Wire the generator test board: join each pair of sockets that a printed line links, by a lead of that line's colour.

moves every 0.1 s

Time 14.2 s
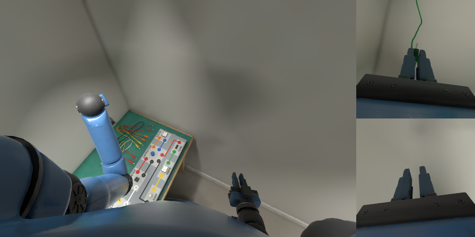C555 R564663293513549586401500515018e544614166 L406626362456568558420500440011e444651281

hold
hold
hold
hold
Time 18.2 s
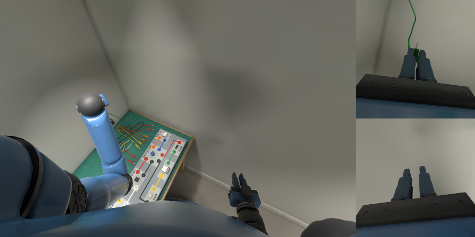C555 R564663293513549586401500515018e544614166 L406626362456568558420500440011e444651281

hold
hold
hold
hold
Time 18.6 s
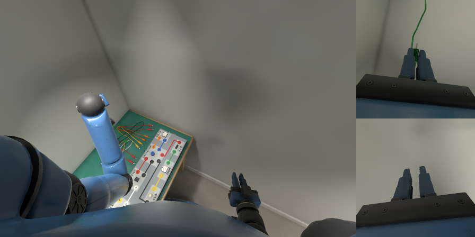C555 R564663293513549586401500515018e544614166 L406626362456568558420500440011e444651281

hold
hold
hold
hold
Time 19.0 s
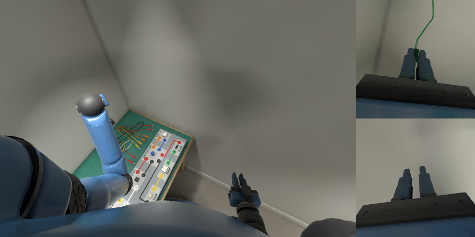C555 R564663293513549586401500515018e544614166 L406626362456568558420500440011e444651281

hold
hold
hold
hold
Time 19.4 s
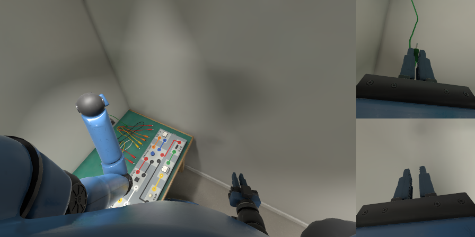C555 R564663293513549586401500515018e544614166 L406626362456568558420500440011e444651281

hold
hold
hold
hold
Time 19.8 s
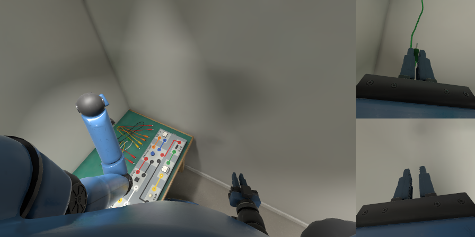C555 R564663293513549586401500515018e544614166 L406626362456568558420500440011e444651281

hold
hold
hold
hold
